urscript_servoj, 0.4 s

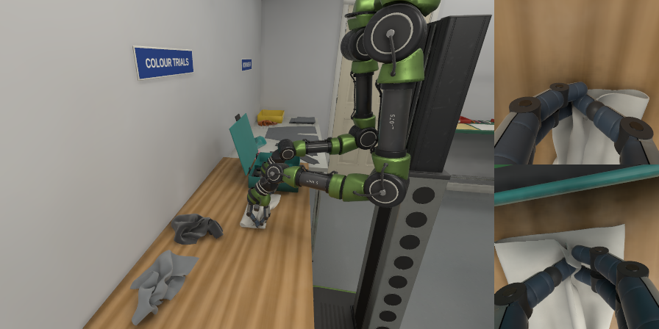R joints -14 -17 104 -15 -49 -156, 408 -160 891, 0 0 -100, -100 6 0, 0, tips 0 -9 145, 12 4 147, -12 3 147. L joints -24 -14 101 -18 -51 -151, 416 103 890, 0 0 -100, 100 -3 0, 0, tips 0 5 145, 12 2 145, -12 -7 148. Torso joints 799. Base. Camera 276 944 1494, 20 -90 -38, -98 -21 0
servoj([-0.2488, -0.3007, 1.8143, -0.2622, -0.8530, -2.7249]) # right
rq_move(255) # right
set_thumb([0.000, -0.009, 0.145]) # right
set_index([0.012, 0.004, 0.147]) # right
set_middle([-0.012, 0.003, 0.147]) # right
servoj([-0.4115, -0.2358, 1.7583, -0.3139, -0.8846, -2.6381]) # left
rq_move(255) # left
set_thumb([0.000, 0.005, 0.145]) # left
set_index([0.012, 0.002, 0.145]) # left
set_middle([-0.012, -0.007, 0.148]) # left
set_torso([0.799])
set_base([0.000, 0.000, 0.0000])

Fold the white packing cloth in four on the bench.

servoj([-0.2500, -0.2948, 1.7768, -0.2715, -0.8225, -2.7124]) # right
set_thumb([0.000, 0.012, 0.134]) # right
set_index([0.012, -0.013, 0.138]) # right
set_middle([-0.012, -0.013, 0.138]) # right
servoj([-0.4116, -0.2319, 1.7240, -0.3219, -0.8552, -2.6253]) # left
set_thumb([0.000, -0.017, 0.132]) # left
set_index([0.012, 0.015, 0.137]) # left
set_middle([-0.012, 0.014, 0.138]) # left
